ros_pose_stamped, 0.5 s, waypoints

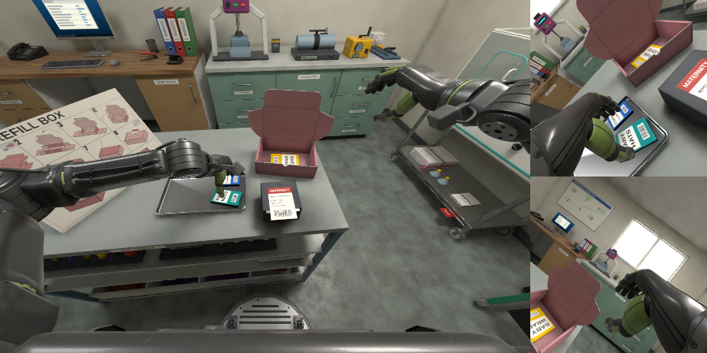R 513 -265 1183, 61 22 -76, 72 25 65, 52, tips 15 13 124, 21 81 125, 4 80 125, -12 81 122, -28 83 109. L 461 127 942, -1 -1 -100, -98 18 0, 72, tips 15 -3 125, 21 -91 125, 4 -91 125, -13 -91 122, -27 -93 108. Base. Head 0 49. Camera 100 0 1386, 66 0 -75, 0 -100 0
right_pose: {position: {x: 0.5134, y: -0.2654, z: 1.1830}, orientation: {x: 0.541, y: 0.767, z: 0.284, w: 0.196}}
right_gripper: {position: 0.0522}
right_thumb: {thumb_x: 0.0153, thumb_y: 0.0132, thumb_z: 0.1244}
right_index: {index_x: 0.0211, index_y: 0.0806, index_z: 0.1251}
right_middle: {middle_x: 0.0037, middle_y: 0.0802, middle_z: 0.1255}
right_ring: {ring_x: -0.0122, ring_y: 0.0805, ring_z: 0.1219}
right_little: {little_x: -0.0279, little_y: 0.0827, little_z: 0.1089}
left_pose: {position: {x: 0.4612, y: 0.1267, z: 0.9422}, orientation: {x: 0.640, y: -0.769, z: 0.001, w: 0.004}}
left_gripper: {position: 0.0725}
left_thumb: {thumb_x: 0.0152, thumb_y: -0.0033, thumb_z: 0.1249}
left_index: {index_x: 0.0211, index_y: -0.0905, index_z: 0.1254}
left_middle: {middle_x: 0.0043, middle_y: -0.0910, middle_z: 0.1254}
left_ring: {ring_x: -0.0127, ring_y: -0.0913, ring_z: 0.1218}
left_little: {little_x: -0.0272, little_y: -0.0931, little_z: 0.1078}
base: {forward: 0.0000, left: 0.0000, turn_left: 0.000}
head: {pan: 0.001, tilt: 0.850}

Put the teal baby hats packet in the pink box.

right_pose: {position: {x: 0.5142, y: -0.2658, z: 1.1824}, orientation: {x: 0.544, y: 0.767, z: 0.279, w: 0.193}}
right_gripper: {position: 0.0521}
right_thumb: {thumb_x: 0.0154, thumb_y: 0.0133, thumb_z: 0.1244}
right_index: {index_x: 0.0211, index_y: 0.0807, index_z: 0.1251}
right_middle: {middle_x: 0.0036, middle_y: 0.0803, middle_z: 0.1255}
right_ring: {ring_x: -0.0122, ring_y: 0.0807, ring_z: 0.1220}
right_little: {little_x: -0.0279, little_y: 0.0829, little_z: 0.1089}
left_pose: {position: {x: 0.4582, y: 0.1300, z: 0.9416}, orientation: {x: 0.640, y: -0.769, z: -0.002, w: 0.006}}
left_gripper: {position: 0.0727}
left_thumb: {thumb_x: 0.0154, thumb_y: -0.0030, thumb_z: 0.1249}
left_index: {index_x: 0.0205, index_y: -0.0906, index_z: 0.1256}
left_middle: {middle_x: 0.0039, middle_y: -0.0910, middle_z: 0.1253}
left_ring: {ring_x: -0.0127, ring_y: -0.0920, ring_z: 0.1218}
left_little: {little_x: -0.0273, little_y: -0.0931, little_z: 0.1080}
base: {forward: -0.0003, left: -0.0004, turn_left: 0.000}
